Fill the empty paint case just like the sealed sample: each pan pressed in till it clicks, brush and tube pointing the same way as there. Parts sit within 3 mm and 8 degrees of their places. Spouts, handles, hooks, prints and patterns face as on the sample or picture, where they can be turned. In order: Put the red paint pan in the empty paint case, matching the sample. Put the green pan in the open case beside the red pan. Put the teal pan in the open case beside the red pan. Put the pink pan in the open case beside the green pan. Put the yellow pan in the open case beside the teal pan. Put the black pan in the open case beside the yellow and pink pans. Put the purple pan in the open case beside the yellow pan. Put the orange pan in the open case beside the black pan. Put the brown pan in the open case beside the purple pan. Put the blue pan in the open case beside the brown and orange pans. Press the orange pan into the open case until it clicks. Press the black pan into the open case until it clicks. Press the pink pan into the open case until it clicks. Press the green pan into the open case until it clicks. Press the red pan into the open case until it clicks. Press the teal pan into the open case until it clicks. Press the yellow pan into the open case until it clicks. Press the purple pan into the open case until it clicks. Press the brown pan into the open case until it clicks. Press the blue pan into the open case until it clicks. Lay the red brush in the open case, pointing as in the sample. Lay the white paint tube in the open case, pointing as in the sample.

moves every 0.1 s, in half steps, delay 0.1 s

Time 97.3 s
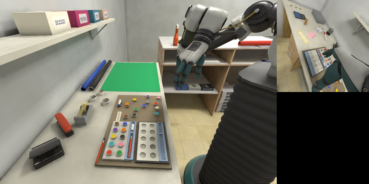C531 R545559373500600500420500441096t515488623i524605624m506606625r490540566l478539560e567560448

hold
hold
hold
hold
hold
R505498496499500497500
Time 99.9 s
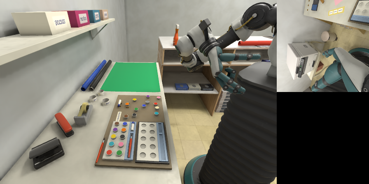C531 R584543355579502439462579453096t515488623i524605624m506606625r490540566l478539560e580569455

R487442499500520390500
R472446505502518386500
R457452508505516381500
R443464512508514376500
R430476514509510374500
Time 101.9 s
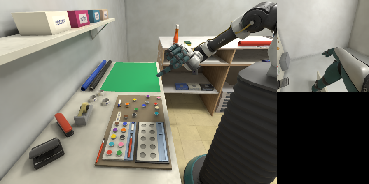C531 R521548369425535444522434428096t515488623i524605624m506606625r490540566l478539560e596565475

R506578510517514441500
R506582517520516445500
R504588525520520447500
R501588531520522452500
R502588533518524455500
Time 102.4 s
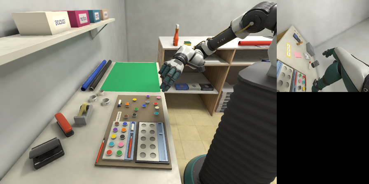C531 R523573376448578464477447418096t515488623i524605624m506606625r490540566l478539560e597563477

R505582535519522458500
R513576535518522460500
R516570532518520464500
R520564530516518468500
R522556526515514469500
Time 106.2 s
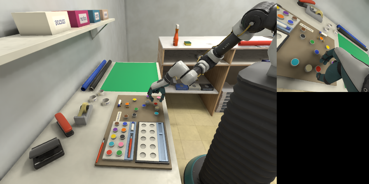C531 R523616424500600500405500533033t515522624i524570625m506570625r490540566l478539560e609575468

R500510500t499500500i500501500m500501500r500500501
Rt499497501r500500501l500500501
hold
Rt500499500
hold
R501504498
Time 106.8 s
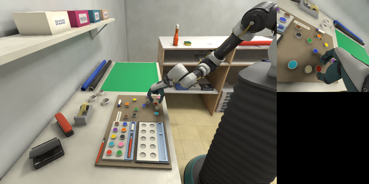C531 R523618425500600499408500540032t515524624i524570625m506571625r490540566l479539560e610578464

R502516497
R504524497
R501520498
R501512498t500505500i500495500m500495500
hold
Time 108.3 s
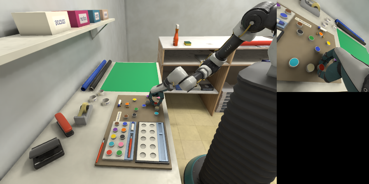C531 R523621424500600500407499537017t515531624i524562625m506563625r490540563l479539557e611579463

R480452429501464498500i498492498
R471466392501454498500r500500497
R468482374500452500500r500500497l500500498
R466494369500452500500
R466498369500452500500
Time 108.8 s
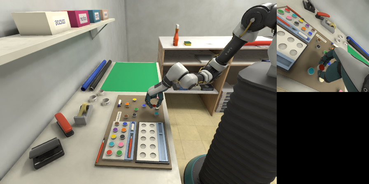C531 R517614404500600500400500506017t515531624i523562626m506563625r490540559l479539554e607586448

R467498371499452502500r500501498l500501498
R469498372499452502500
R468498374500452500500
R467496371500452500500r499501499l500501499
R469496372499452502500
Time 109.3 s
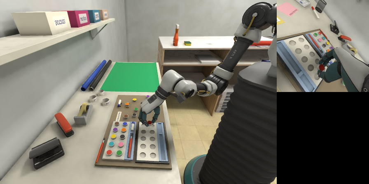C531 R509614372501600501406501465017t515531624i523562626m506563625r491541557l479540552e600588418

R469496372499452502500
R471500380499454502500m500494498r500502499l500501500
R475506397498460499500
R483516428498470499500
R492522461499478502500
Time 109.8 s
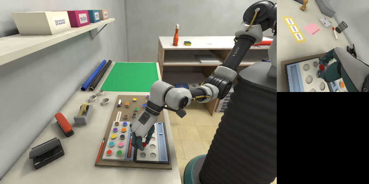C531 R501615343501600500426501433017t515531624i523562626m506563625r490543556l478542551e589579396

R498520487499488502500
R503510499
R502500501
hold
hold
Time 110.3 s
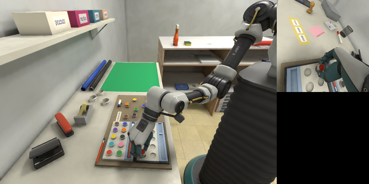C531 R500619340500600500431500428017t515531624i523562626m506563625r490543556l478542551e586577393

hold
hold
R503496502
R505496503
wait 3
R503502499
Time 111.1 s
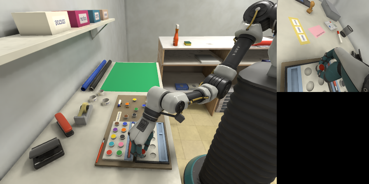C531 R500619340500600500431500428017t515531624i523562626m506563625r490543556l478542551e587577394

R504508500
R504512500
R504508500
R503504499
hold
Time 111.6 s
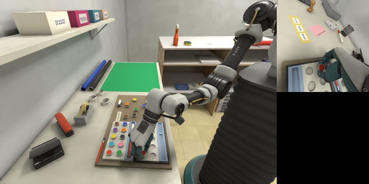C531 R501622340500600500431500428017t515531624i523562626m506563625r490543556l478542551e587578394

hold
Rt501510497i499494498m500495498
R503500499t500503499i500498499m500498499
R503498499t500499500i500501500m500501500
R503494499t500497500i500504500m500504500
R503486499t500496500i500505500m500505500
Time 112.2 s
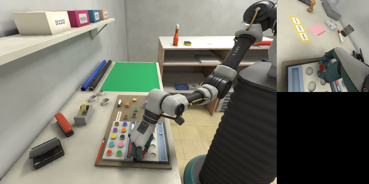C531 R501622340500600500431500428018t514529624i524562625m506563625r490543556l478542551e587577394

R502474501t501500500i500501500m500501500
R501462510500504500500t500496500i500506500m500504500r500499502l500499501
R500458525500510500500t500497500r500497503l500500503
R497468563500518500500i500504500r500498506l500499503
R493480597500524500500r500499504l501498506
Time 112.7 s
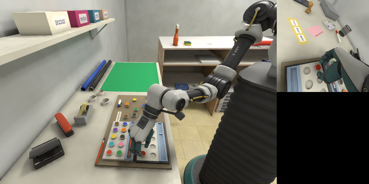C531 R500616342500600500429500430029t515525624i524569625m506569625r490542558l478541552e587578395

R491492619500526500500
R489494622500528500500r500500502l500500503
R489496622500528500500r500500502l500500502
R490496620502528501500r500500502
R491496619502526501500r500500502
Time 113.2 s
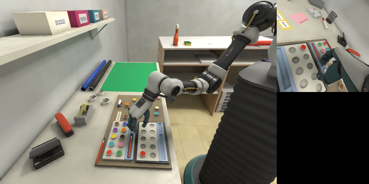C531 R497614373500600500414500449031t514524624i524570625m506570625r490541563l478540558e588583421

R491496621500528500500r500500502l501500501
R490496620500528500500r500500502
R490498620500528500500
R491502605500524500500
R492508587500520500500
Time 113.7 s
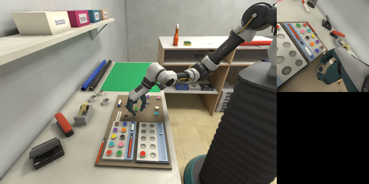C531 R494614403500600500404500471031t514524624i524570625m506570625r490540566l479539560e588578449

R496516553503514499500
R500522525503510499500
R502516505
hold
hold
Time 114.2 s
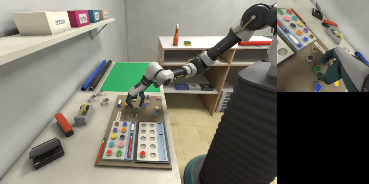C531 R493618413500600500402500480031t514524624i524570625m506570625r490540566l479539560e589576454

hold
hold
hold
R500496496
hold
hold
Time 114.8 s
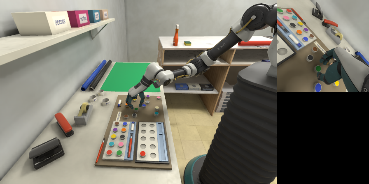C531 R493618413500600500402500480031t514524624i524570625m506570625r490540566l479539560e589576453

hold
R503510499
R503522499
R503524499
R503514499t501504500i500495500m500495500
R503506499
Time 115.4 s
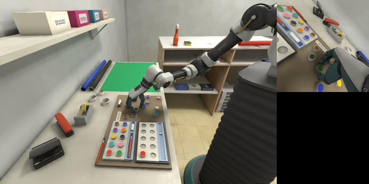C531 R493622413500600500402500480031t514524624i524570625m506570625r490540566l479539560e590577452

R503502499i500495500
R501500498t500503500i500495500m500495500
R501498498t500503500i500495500m500495500
Ri500495500m500495500
Rt500501500i500499500m500499500
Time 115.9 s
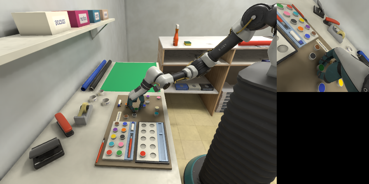C531 R493623413500600500402500480020t515528624i524563626m506563625r490540566l479539560e590578451

Rt501507499i499497499m500498499r500500499l500500499
R502486497500498500500t501513497i499495498m500496498r500500497l500500497
R503464495500492500500t501514496i499494498m500495497
R508450470499484502500t501515496i499492498m499492497r500500497
R519450430500476500500r500500497l501500498
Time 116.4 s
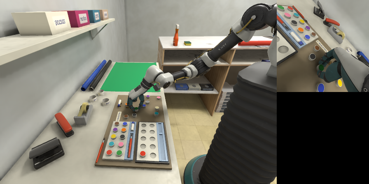C531 R493621412500600500402500478017t515530624i524562626m507562625r490540563l479540557e590577452

R527466391500470500500i499491497l501501498
R531480371500468500500r500500497l501501498
R531492368500468500500r500500497l500500498
R531496371500468500500
R530498373500468500500i498493498m500494498r500501497l500500498
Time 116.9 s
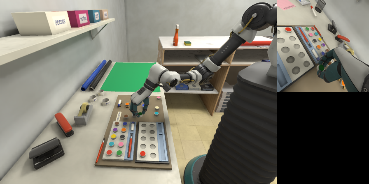C531 R500614385500600500412500453016t515529624i524561625m506561625r490540559l479540554e590584429

R532498369500468500500
R531498371500468500500
R533498372500468500500m500493497r499501499l500501499
R530500381498472499500
R528506394498474499500
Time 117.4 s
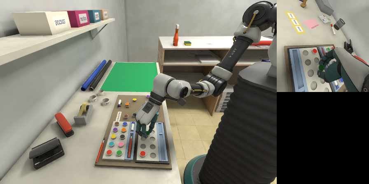C531 R506614356500600501426500433017t515530624i524561626m506561625r490541557l479540552e593584407

R520514424499480502500r500502499l500501499
R514522459499486502500
R506520485500492500500
hold
hold
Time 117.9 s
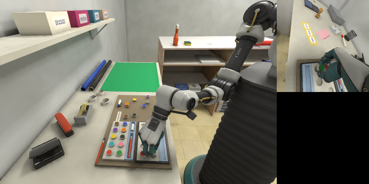C531 R510619339500600500438501422017t515530624i524561626m506561625r490543556l478542551e593581395

hold
hold
hold
R503496502
hold
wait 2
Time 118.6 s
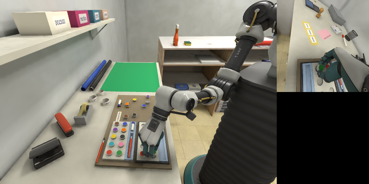C531 R510619340500600500438500422017t515530624i524561626m506561625r490543556l478542551e594581395

R503504499
R504510497
R505512498
R504508500
R502504501
hold
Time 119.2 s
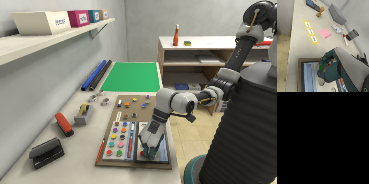C531 R511621340500600500438500422017t515530624i524561626m506561625r490543556l478542551e594582395

hold
R503496499
hold
Rt500507498i499496499m500497499
R503498499t500499500i500499500m500499500
Rt500498500i500502500m500502500
R503496499t500496500i500504500m500504500
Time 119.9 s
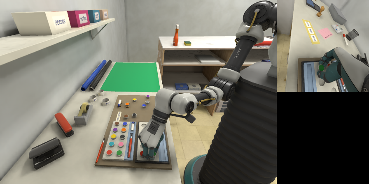C531 R510622340500600500438500422019t515528624i524561626m506562626r490543556l478542551e594582395

R503490499t500495500i500508500m500508500r500499502l500499501
R503480499t500496500i500508500r500496504l501498505
R504468505499506502500t500498500m500505500r500498506l500499504
R506460517499514502500r500499503l501497504
R511464545500526500500r500500502l501498503
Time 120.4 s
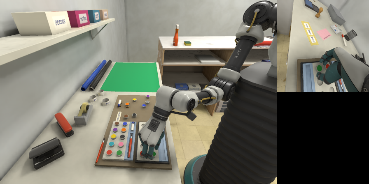C531 R511618340500600500436500423032t515523624i524570626m506570626r490541560l478540555e594582395

R516474585500538500500r500501504l501499504
R524488617500548500500i500499500
R526494629500552500500r500500503
R524498628501552498500
R522498627503552499500r500499501
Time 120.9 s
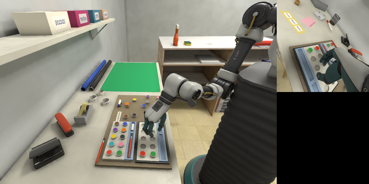C531 R515614364500600499413499451032t515523624i524570626m506570626r490541565l479539559e603588409

R523498626503552499500r500499501
R524498624502552501500
R522500616500548500500
R520506603500542500500
R513512574501532498500
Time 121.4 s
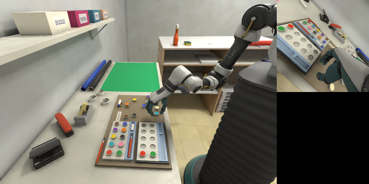C531 R521614397499600499400499495032t515523624i524570626m506570626r490540566l479539559e611589440

R509520542501524498500
R503520515502514501500
R502512501502506501500
hold
hold
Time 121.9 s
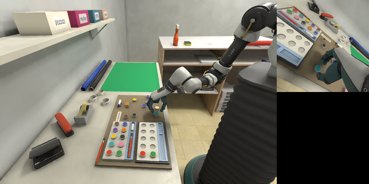C531 R522618403499600500400499506032t515523624i524570626m506570626r490540566l479539559e613588443

hold
hold
hold
R499498497
hold
hold
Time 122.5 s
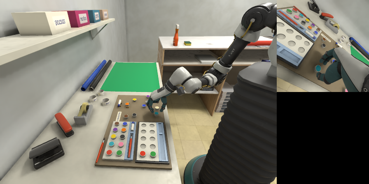C531 R521618403500600500400500506032t515523624i524570626m506570626r490540566l479539559e613588443

hold
R500510496
R500522496
R502524497
R501516498t500505500i500494500m500494500
R501508498
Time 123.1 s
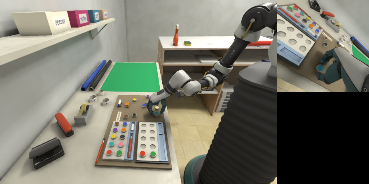C531 R521622402500600500400500506032t515523624i524570626m506570626r490540566l479539559e614589442

R501502498t500505500i500494500m500494500
Rt500505500i500494500m500494500
Rt500504500i500494500m500494500
R501498498t500500499i500498500m500499500
Rt501506498i499497498m500498498
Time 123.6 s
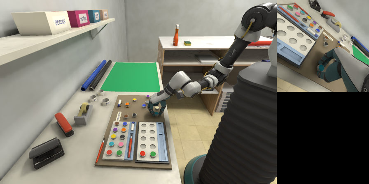C531 R521623402500600500400500506019t515528625i524561626m506562626r490540566l479539559e614589442

Rt501512497i499496498m500496497r500500497l500500498
R502488497500504500500t502516496i499494498m500494497
R500468496500510500500r500500497l501500497
R490452474500520500500t501514496i499492497m500493497r500500497l501501497
R477450439500532500500r500500497
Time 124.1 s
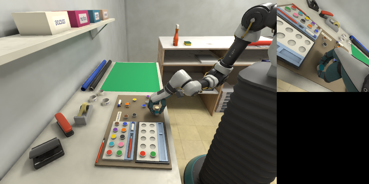C531 R521620402500600500401500511017t515530624i524562626m506562625r490540563l479539557e614589441

R466464405500540500500r500500497l500500498
R458480387500542500500i499493498r500500497l500500498
R456492383501542498500
R456496386500542500500r500501498l500501498
R457496389500542500500
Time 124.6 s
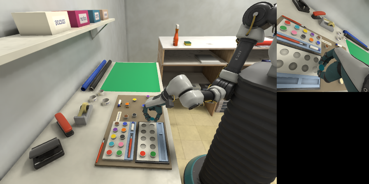C531 R512614378501600500410500543017t515530624i524561625m507562625r491540559l479540553e605588406

R461498391500540500500
R462500396500538500500i498493498r499501499l500501499
R469508409500534500500
R477516434501528503500
R489522462499520502500t502514496r500501499l500501499
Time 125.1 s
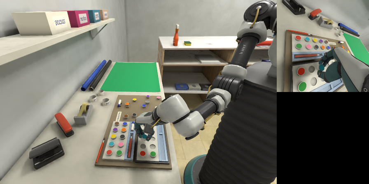C531 R502615353501600500428500570017t515530624i524561625m507562625r490541557l478541552e590572380

R499522486500512500500
hold
hold
hold
hold
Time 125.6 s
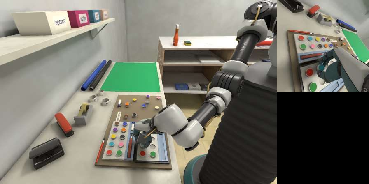C531 R501619350500600500434500575017t515530624i524561625m507562625r490542556l478542551e585565375

hold
hold
R503496502
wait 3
R503504499
R503510499
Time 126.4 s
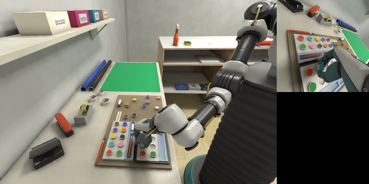C531 R501619350500600500434500575017t515530624i524561625m507562625r490542556l478542551e585566375

R503512499
R503508499
R503502499499500502500
hold
hold
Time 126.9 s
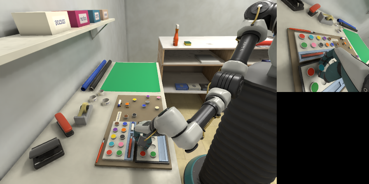C531 R501622350500600500434500575017t515530624i524561625m507562625r490542556l478542551e585565375

Rt501511497i499494498m499495498r500501500
R503498499t500504499i500498499m500498499
Rt500499500i500501500m500501500r500499500
R502494501t500497500i500503500m501503500r500499500
R503484502t500495500i500505500m500505500
R503474502
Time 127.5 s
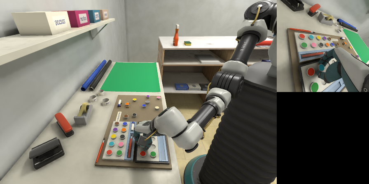C531 R501621350500600500434500575021t515528624i524564625m507564625r490542556l478542551e585566376

R508464511500502500500t500498500i500504500m500503500r500499502l500499501
R513460530500504500500r500498503l501497503
R524468571500508500500m500501500r500499506l500498504
R536482607500510500500l501498506
R544494630500510500500r500500503
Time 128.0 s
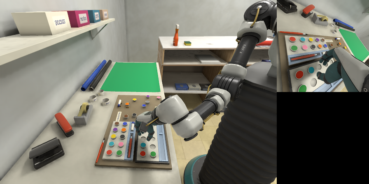C531 R505614362500600499437500578029t515525624i524568625m507568625r490540562l478539555e591574383

R543494632500510500500r500500502l501500504
R543496632501510498500r500500502l500500502
R542496629503510499500r500500502
R544496630503510499500r500500502l500500501
R544496630502510501500r500500502
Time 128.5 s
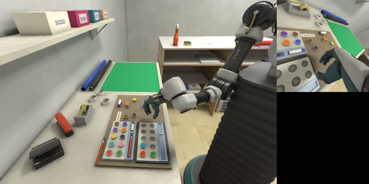C531 R514614392500600500443500582029t515525624i524568625m506569625r490540564l479539559e598585403

R542496629500510500500
R541498631500512500500
R543496632500512500500
R542498629501510498500
R538500613501508498500
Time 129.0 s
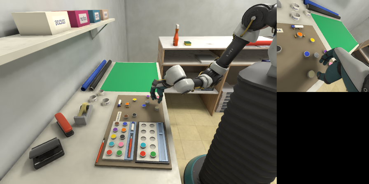C531 R524614425499600499451500587029t515525624i524568625m506569625r490540566l479539560e604588438

R530506593503508499500
R519516556502506501500
R509522528500504500500
R503516506
hold
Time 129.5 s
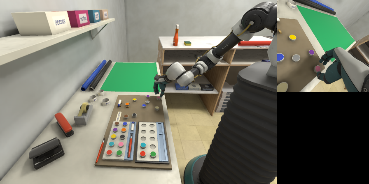C531 R530618442500600499455500589029t515525624i524568625m506569625r490540566l479539560e607576467

hold
hold
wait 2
R500498496
R498498495
hold
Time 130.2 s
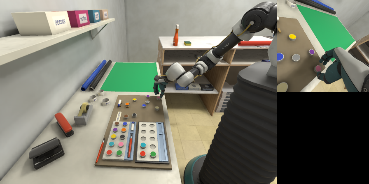C531 R530618442500600499455500589029t515525624i524568625m506569625r490540566l479539560e607576467

hold
hold
R501510498
R501522498
R502524497
R500516496t500505500i500495500m500495500
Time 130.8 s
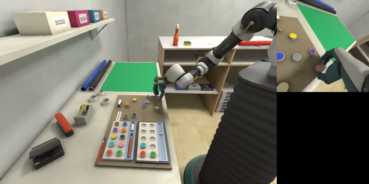C531 R530621442500600500455500589029t515525624i524568625m506569625r490540566l479539560e608577465

R499508497
Ri500495500m500495500
Rt500504500i500495500m500495500
R501498498t500499500i500495500m500495500
Rt500502499i499499499m500499499
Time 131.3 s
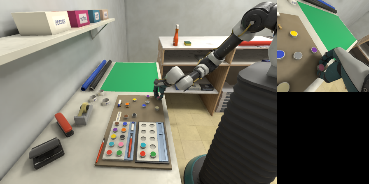C531 R529623442500600500455500589019t515529625i524563626m507563626r490540566l479539560e609578464

Rt501508498i499498499m500498498r500500498l500500499
Rt502515496i499496498m499496498r500500497l501500497
R500486496t501515496i499494498m499495498
R498462492i499493498m500493498r500500497
R486448467r500500497l501500497
